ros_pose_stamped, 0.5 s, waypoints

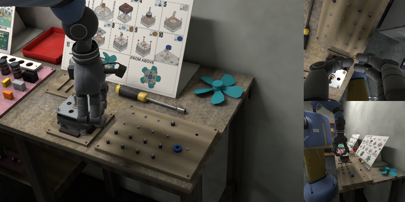R 675 -87 81, 0 -1 -100, -23 -97 1, 1, tips 0 -13 159, 15 12 161, -15 9 159. Camera 787 -917 766, 2 79 -62, 99 -9 -7
pose: {position: {x: 0.6752, y: -0.0874, z: 0.0811}, orientation: {x: 0.993, y: -0.115, z: 0.001, w: 0.004}}
gripper: {position: 0.0007}
thumb: {thumb_x: 0.0000, thumb_y: -0.0129, thumb_z: 0.1588}
index: {index_x: 0.0152, index_y: 0.0121, index_z: 0.1607}
middle: {middle_x: -0.0152, middle_y: 0.0085, middle_z: 0.1589}

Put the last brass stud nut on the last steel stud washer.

pose: {position: {x: 0.6008, y: -0.0428, z: 0.0957}, orientation: {x: 0.985, y: 0.175, z: -0.002, w: 0.003}}
gripper: {position: 0.0002}
thumb: {thumb_x: 0.0000, thumb_y: -0.0100, thumb_z: 0.1577}
index: {index_x: 0.0152, index_y: 0.0086, index_z: 0.1594}
middle: {middle_x: -0.0152, middle_y: 0.0082, middle_z: 0.1590}
